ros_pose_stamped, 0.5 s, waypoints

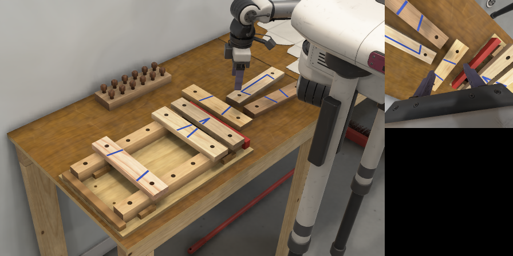R 529 -19 140, 0 1 -100, -74 67 0, 68. Base. Camera -292 1008 994, 54 -56 -63, -69 -72 4
pose: {position: {x: 0.5294, y: -0.0193, z: 0.1399}, orientation: {x: -0.405, y: 0.914, z: 0.002, w: 0.002}}
gripper: {position: 0.0682}
base: {forward: 0.0000, left: 0.0000, turn_left: 0.000}

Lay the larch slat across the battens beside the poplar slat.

pose: {position: {x: 0.4983, y: -0.1457, z: 0.1297}, orientation: {x: -0.624, y: 0.782, z: 0.000, w: -0.004}}
base: {forward: -0.0001, left: 0.0001, turn_left: 0.000}
